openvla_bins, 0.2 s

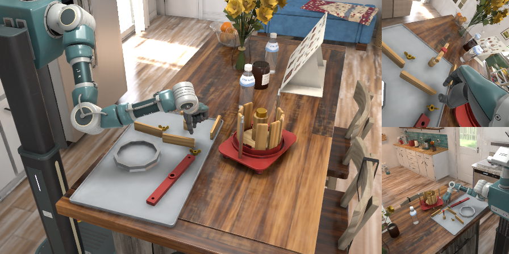R 7 3 1440, 5 82 56, 31 -55 78, 11, tips 15 28 125, 15 65 125, 7 43 74, -10 40 66, -21 39 59. Base. Camera 904, -2 -83 -56

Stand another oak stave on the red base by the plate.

122 142 141 130 127 133 29 128 128 128 128 128 128 128 128 128 128 128 128 128 128 128 128 128 128
